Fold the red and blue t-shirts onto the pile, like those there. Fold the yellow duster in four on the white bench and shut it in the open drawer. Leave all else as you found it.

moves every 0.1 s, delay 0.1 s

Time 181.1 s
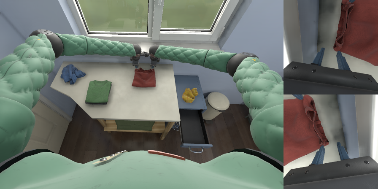C558 R523691447502594534510466593040e613597348 L488691448501594534490534407040e399579359 E500557

hold
L499499499
hold
hold
R500497488500500500503 L497497487499499500503
R500496475498499500506 L496496475498498500506
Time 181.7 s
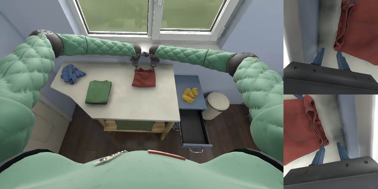C558 R523691447502594534510466593040e613597348 L488691448501594534490534407040e399579359 E500557

R501496465497498500500 L494496465497498499500
R500496459496497499503 L494497458496497499503e487502495
R500497457496497499500 L493498457496497499500e487501495
R499499458495497499500e508501495 L495499459495497499500e489503495
R499505460495499500500e505503495 L495505461495497500500e492507495
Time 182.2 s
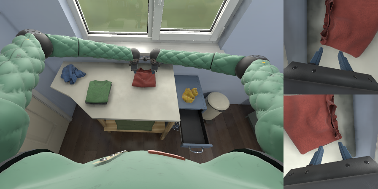C558 R524690426501596529505471596049e624597343 L485690428501596529495529404049e386576356 E500557

R497509463495500500500 L495510464495498500500e495510495
R498516466496501500500 L496517468495498500500e499514496
R499520471496502501500 L497520472496498500500
R499519477 L498518478497499500500
R498515483498501500500 L499515484498499499500
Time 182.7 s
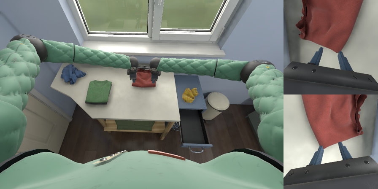C558 R523697410501598521506479597049e627601339 L483697412500598521499521402049e383580353 E500557

R498508489 L499508491
hold
R500499499
hold
L500499499
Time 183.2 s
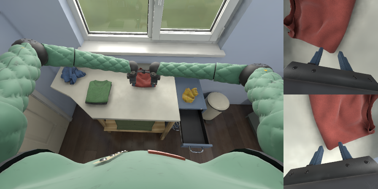C558 R522701405501598520507480598049e627603338 L483701408501598519500519402049e382584352 E500557

hold
R500498500
L500499499
hold
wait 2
R500506499 L500506498
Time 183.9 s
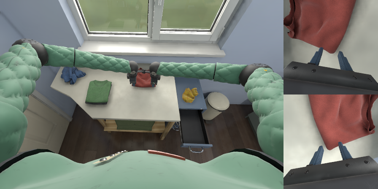C558 R522701405501598520507480598049e627603338 L483702408501598519500519402049e382584352 E500557

R500513498 L500513497500500501500
R500517498499500500500 L500516497
R500515498 L500514497
R500508498 L500508498500500500500e509507502
L500502498e507503502
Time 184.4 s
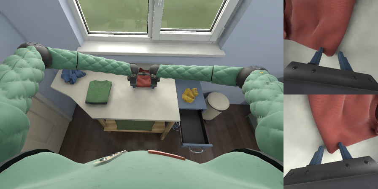C558 R523709405501598519507481598049e625607337 L483709407500598519500519402049e385588352 E500557

R500498499 Le507503502
hold
hold
hold
R500499499
R500500499 L500499499
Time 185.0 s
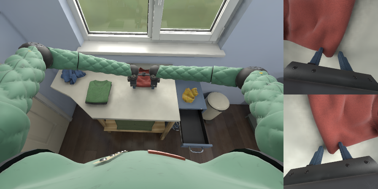C558 R523709405501598519507481598049e625607337 L483709407500598519500519402049e385588352 E500557

L499500499
R499500499
hold
R500500499 L500500499
R500500499500500500494 L500500500500500500494
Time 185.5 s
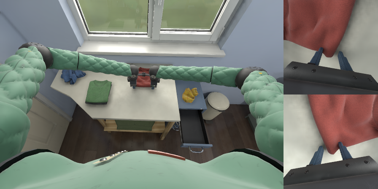C558 R523710405501598519507481598049e625607337 L483710407500598519500519402049e385588352 E500557

R500500500
R500500501500500500491 L500499500500500500488
L500500501
R499499500500500500492 L499500501500500500492
R499500501 L499499500
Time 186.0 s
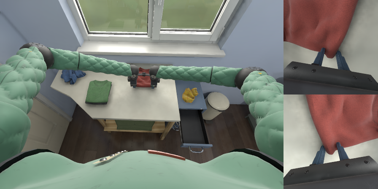C558 R523710406501598519507481598030e624608337 L483710408500598519500519402030e385588352 E500557

R500500501500500500494 L499500500500500500494
R500500500 L500500500
R500501500500500500492 L500500500500500500493
R500501501 L500500501
R500501502500500500491 L499501501500500500491
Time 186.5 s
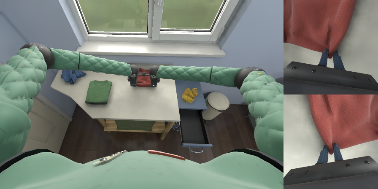C558 R523711407500598519507481598018e624608338 L483710409500598519500519402018e386588353 E500557

R500501503500500500491 L499501502500500500491
R500502502500500500494 L500501502500500500495
R500501501500500500494 L500501500500500500495
R500501500500500500495
R500501499500500500495
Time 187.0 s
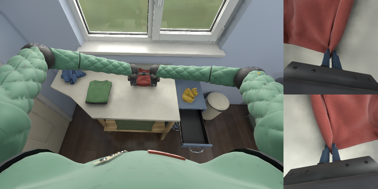C558 R523710408500598519507481598009e623608338 L483710410500598519500519402008e386589353 E500557

L499500499
R500501499
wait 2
R500491499503499499500 L500491499502500500500
R500481500506499499500 L500481499506501500500
R500471501509499499500 L499471500509501500500
R500462502511498499500 L499463501510501500500
